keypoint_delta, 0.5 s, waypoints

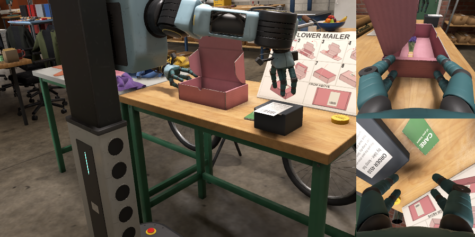R 348 351 1187, 11 99 8, -7 -7 100, 65, tips 19 -41 131, 19 40 131, -19 41 131, -19 -41 131. L 14 396 1550, 68 33 -65, -69 0 -72, 80, tips 20 49 131, 19 -48 131, -19 -48 132, -19 48 132. Base. Camera 1282, -3 35 94, 100 7 0

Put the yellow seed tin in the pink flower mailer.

R672534426521494486459509480t500500500i500500500m500499501r500500499 L501503499497501497503501504t499500500i500498500m500500500r500500500 B500500500
